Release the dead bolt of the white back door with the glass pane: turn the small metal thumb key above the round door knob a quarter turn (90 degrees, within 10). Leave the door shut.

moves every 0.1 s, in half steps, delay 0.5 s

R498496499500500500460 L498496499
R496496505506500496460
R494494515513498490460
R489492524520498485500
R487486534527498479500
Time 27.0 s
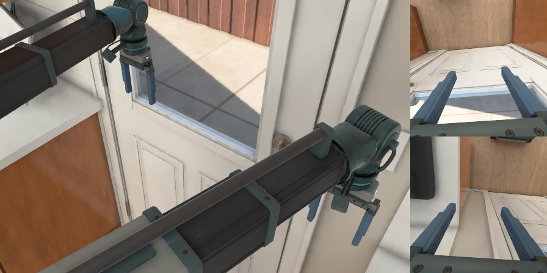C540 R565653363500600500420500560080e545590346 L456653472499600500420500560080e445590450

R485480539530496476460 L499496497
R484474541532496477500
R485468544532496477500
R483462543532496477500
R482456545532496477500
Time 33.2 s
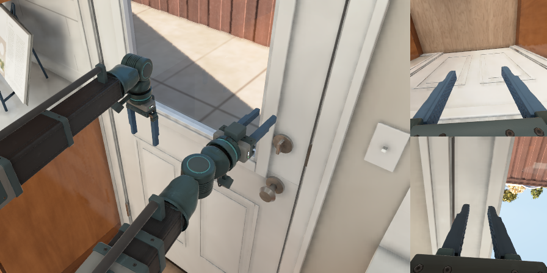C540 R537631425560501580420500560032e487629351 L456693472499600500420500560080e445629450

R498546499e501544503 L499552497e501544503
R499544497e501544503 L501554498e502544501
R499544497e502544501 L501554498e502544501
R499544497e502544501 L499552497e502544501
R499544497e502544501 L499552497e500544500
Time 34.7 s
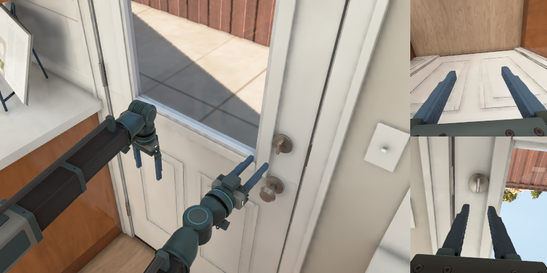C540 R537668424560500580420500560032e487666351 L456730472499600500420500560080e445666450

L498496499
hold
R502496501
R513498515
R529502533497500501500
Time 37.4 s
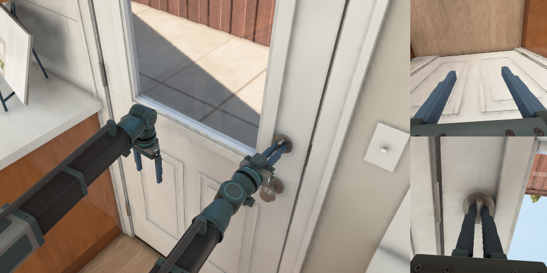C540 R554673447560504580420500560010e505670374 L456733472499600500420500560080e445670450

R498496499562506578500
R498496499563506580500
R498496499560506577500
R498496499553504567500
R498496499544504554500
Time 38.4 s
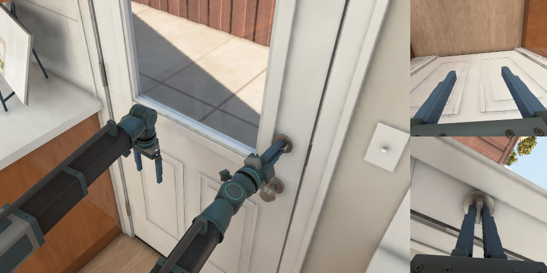C540 R555673447560504580479404520011e505670373 L456733472499600500420500560080e445670450

hold
hold
hold
hold
hold
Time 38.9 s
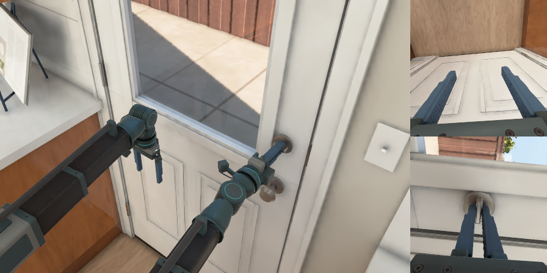C540 R555673446560504580503400503011e504670374 L456733472499600500420500560080e445670450

R499494497500500500500
hold
hold
hold
R499494497500500500521
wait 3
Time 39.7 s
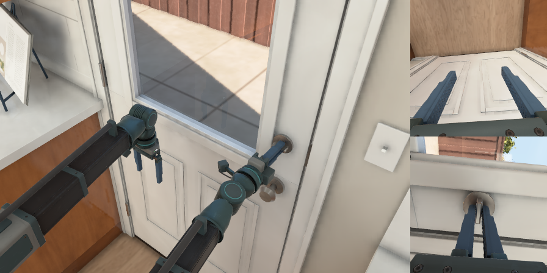C540 R555673446560504580503400503011e504670374 L456733472499600500420500560080e445670450

hold
hold
R494498493
R482496481501500503500
R468496464
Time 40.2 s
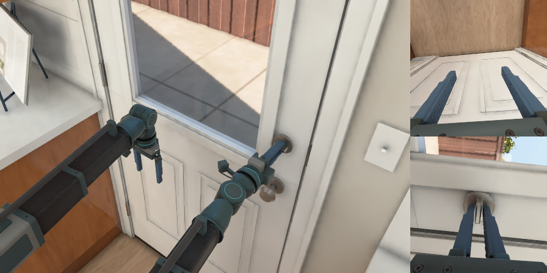C540 R555673446560504580502400503022e505670374 L456733472499600500420500560080e445670450

R455496443
R445496427
R440496423
R448496431
R460496447
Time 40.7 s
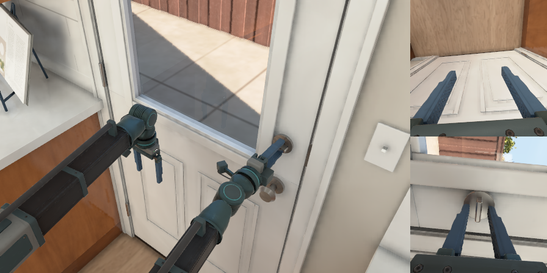C540 R553673445560504580503400503032e503670372 L456733472499600500420500560080e445670450

R473496466
R487496485
hold
hold
R499496497
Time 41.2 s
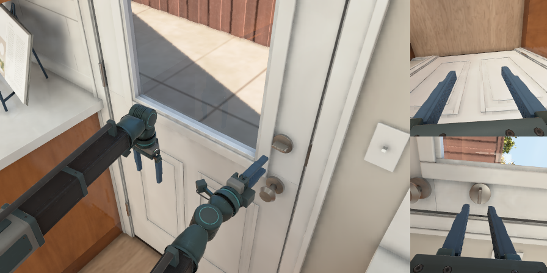C540 R540673427560504580504400502032e490670354 L456733472499600500420500560080e445670450

hold
hold
hold
hold
hold
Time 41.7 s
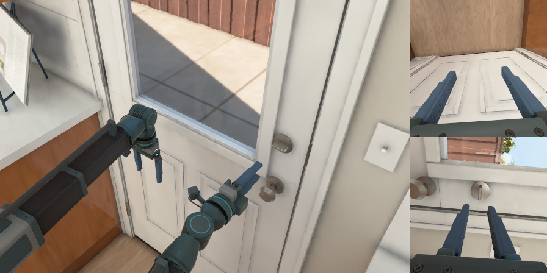C540 R536673423560504580504400502032e487670350 L456733472499600500420500560080e445670450

hold
hold
hold
hold
hold
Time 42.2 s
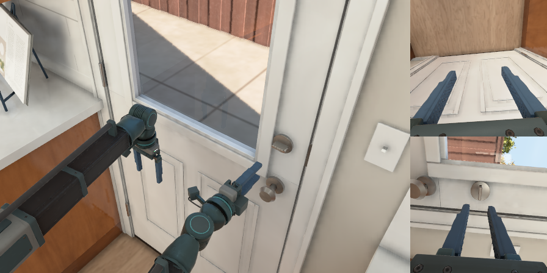C540 R536673423560504580504400502032e487670350 L456733472499600500420500560080e445670450

hold
hold
hold
hold
hold
hold
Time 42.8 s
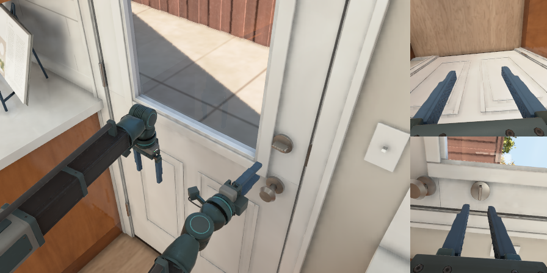C540 R536673423560504580504400502032e487670350 L456733472499600500420500560080e445670450

done
